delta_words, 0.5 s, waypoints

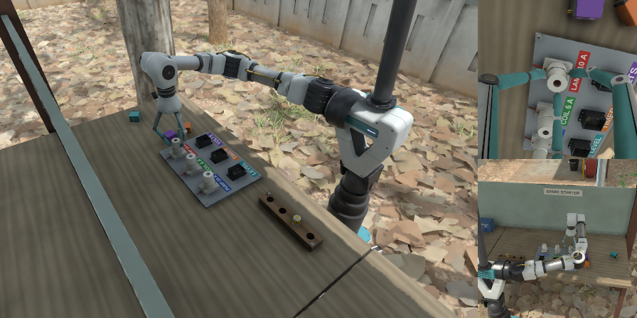R -236 694 904, 2 100 0, 95 -2 32, 45, tips 0 -29 199, 25 14 200, -25 14 200. Base. Camera 775, 0 65 76, 100 -1 0

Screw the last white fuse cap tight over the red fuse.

R left 1 down 1 away 1 ccw 68 close 1t500500500i500501500m500499500 B500499500
